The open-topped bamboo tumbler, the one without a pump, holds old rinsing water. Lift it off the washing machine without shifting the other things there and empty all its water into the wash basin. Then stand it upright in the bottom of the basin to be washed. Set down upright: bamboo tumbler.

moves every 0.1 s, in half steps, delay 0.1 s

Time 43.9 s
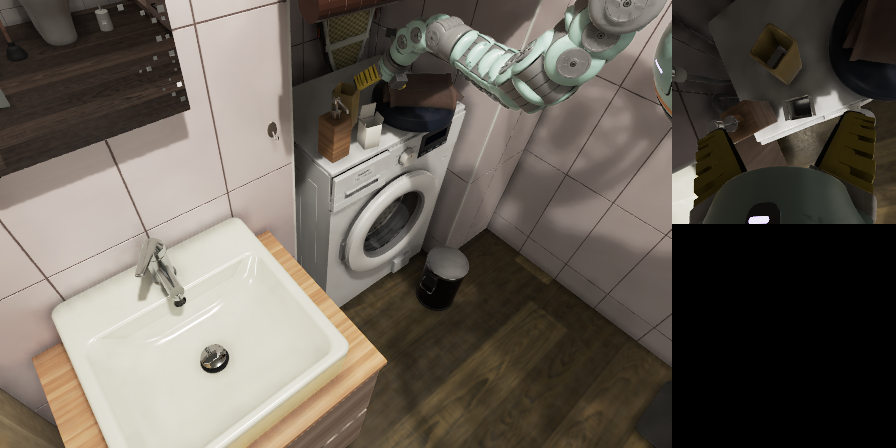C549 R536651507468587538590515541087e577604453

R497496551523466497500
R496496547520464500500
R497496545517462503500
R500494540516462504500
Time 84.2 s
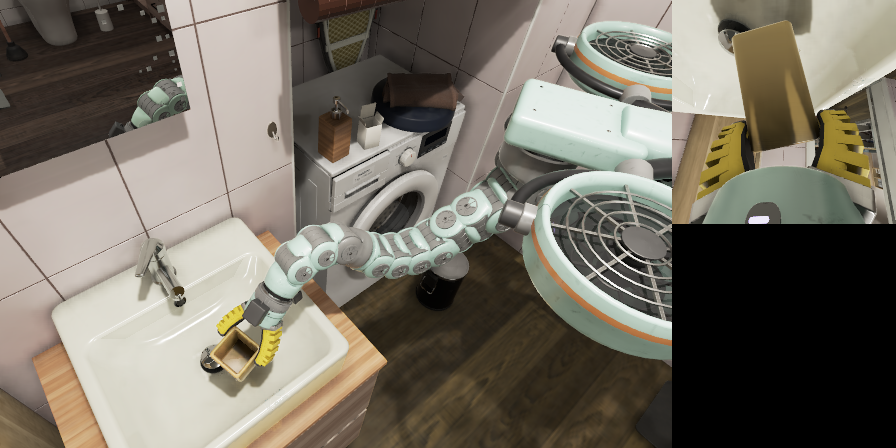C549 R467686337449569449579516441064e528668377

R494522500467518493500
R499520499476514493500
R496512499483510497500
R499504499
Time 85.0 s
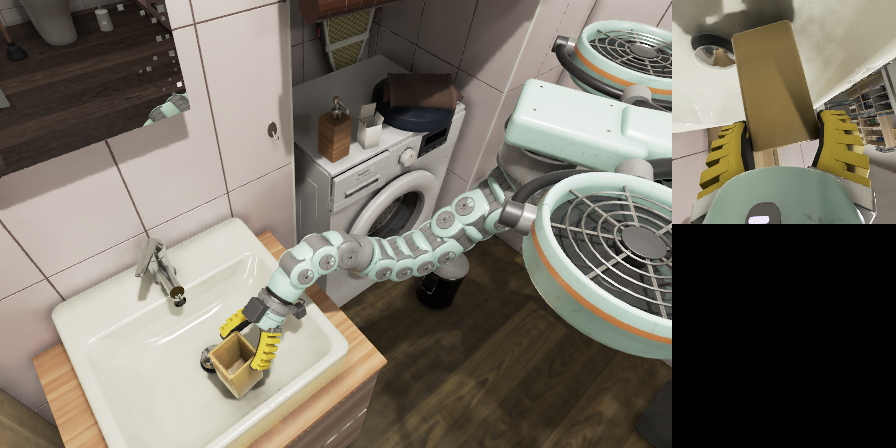C549 R466691337445559441572497431064e531676380

R500504500
R499510499499500499500
R499518499500500497500
R497520500
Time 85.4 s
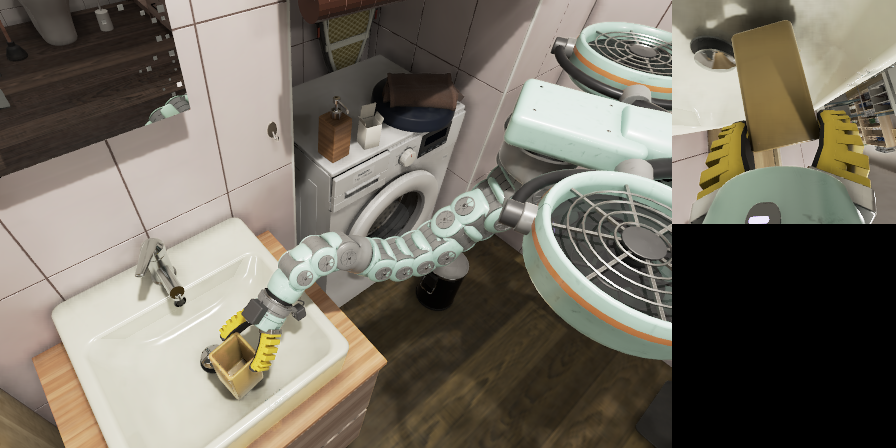C549 R466692337446560441572496431064e531676380

R497518500
R500514500
hold
hold
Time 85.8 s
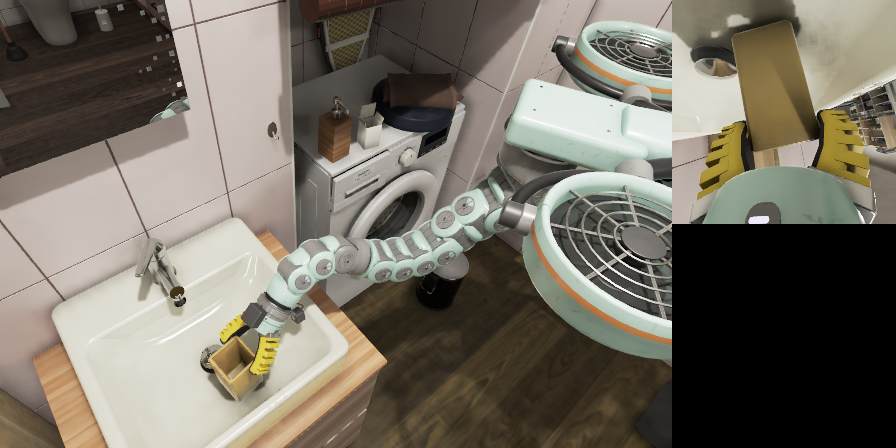C549 R466695337446560441572496431064e531678380

hold
hold
R500504500
R500508500
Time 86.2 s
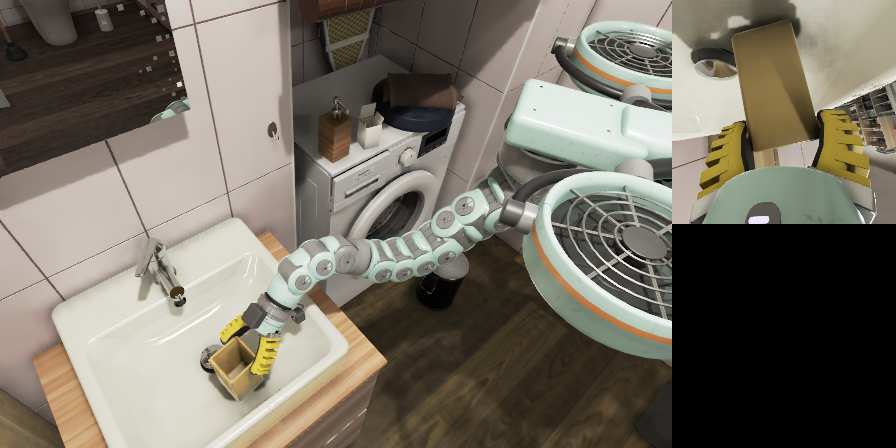C549 R466696337446560441572496431064e531678380

R500510500
R500508500
R500500500500500500500
hold
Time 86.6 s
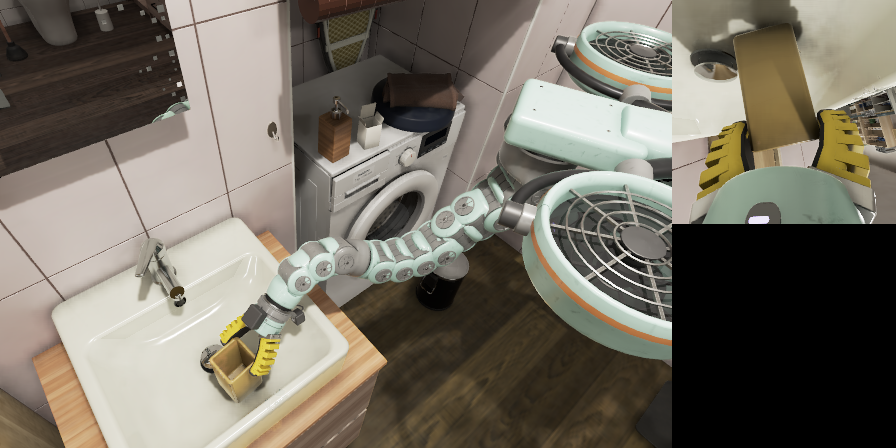C549 R465697337446560441572496431064e531679380

hold
hold
hold
hold
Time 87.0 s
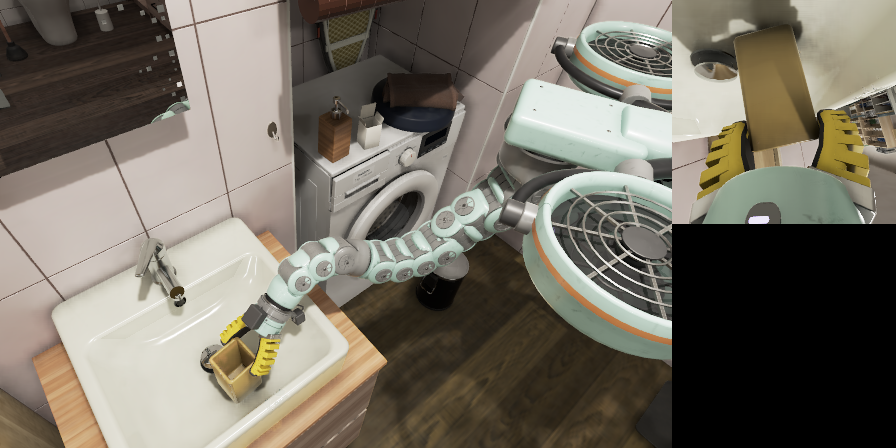C549 R465696337446560441572496431064e531678380

R500498500500500500519
hold
hold
hold
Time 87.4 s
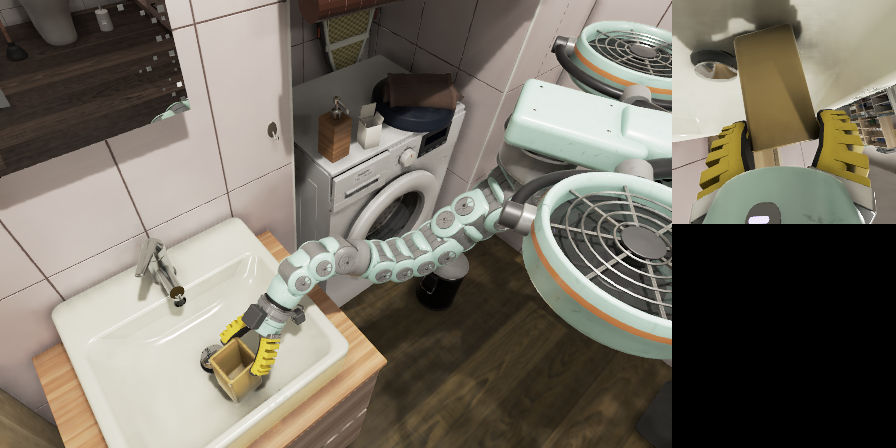C549 R465696337446560441572496431071e531678380

hold
hold
hold
R501498501
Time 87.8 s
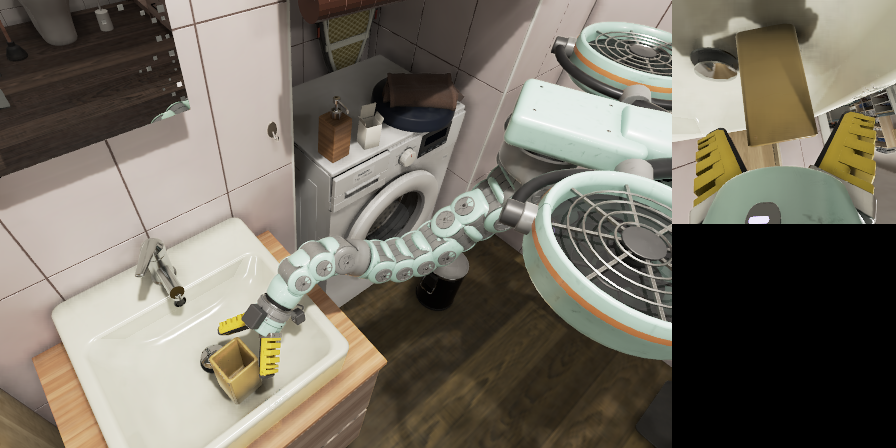C549 R465696337446560441572496431087e531678380

R503492503
R507478507
R511466511
R514452517500500500500
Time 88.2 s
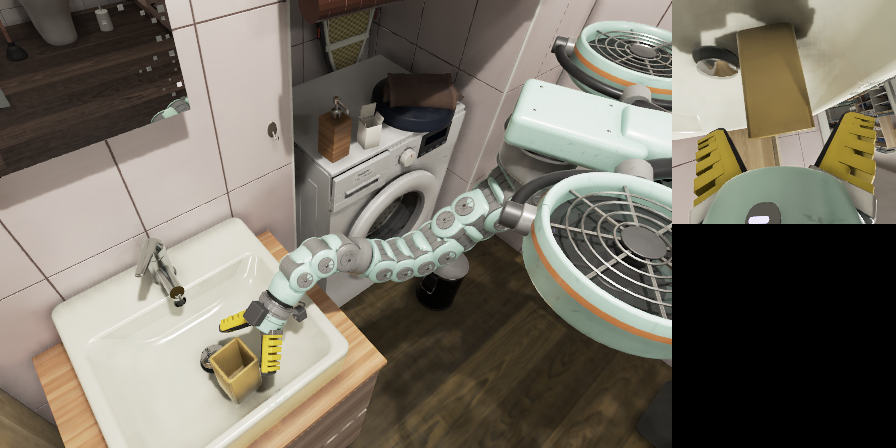C549 R467692338446560441572496431087e532677381

R517442520
R519434524
R520428525
R519434524
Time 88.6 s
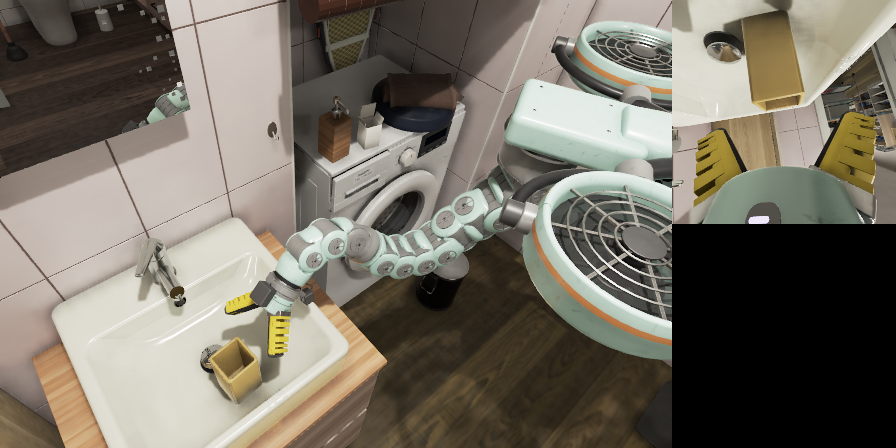C549 R470682342446560441572496430087e532675382

R516444518
R511462514
R507474510
R504488504
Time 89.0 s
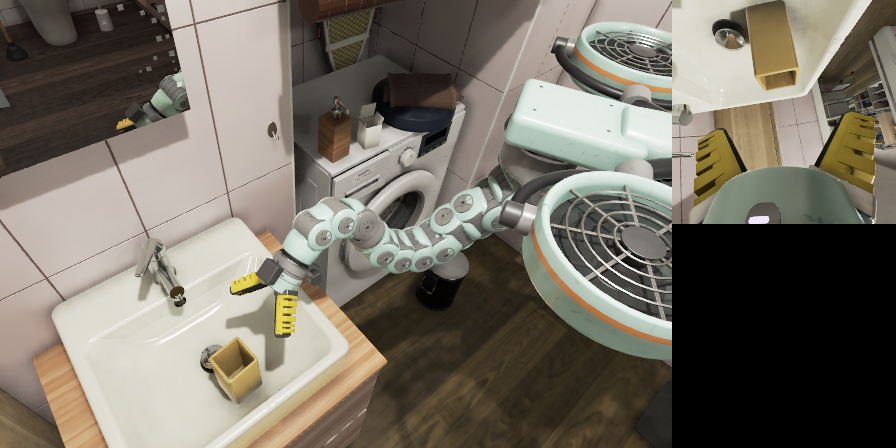C549 R474672346446560441572496430087e531669384

hold
hold
hold
hold
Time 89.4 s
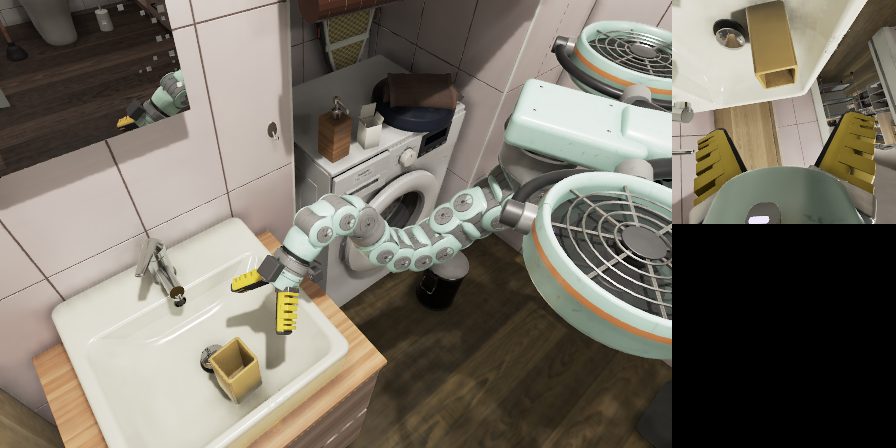C549 R474671346446560441572496431087e531668384

hold
hold
hold
hold
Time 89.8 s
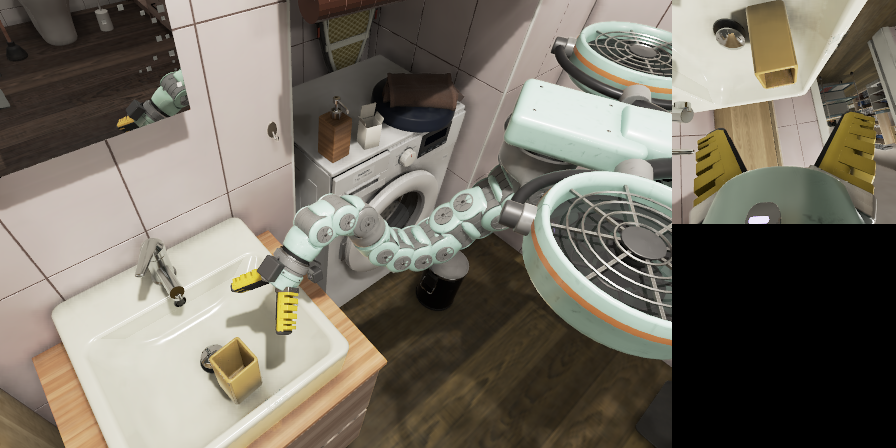C549 R474671346446560441572496431087e531668384

hold
hold
hold
hold
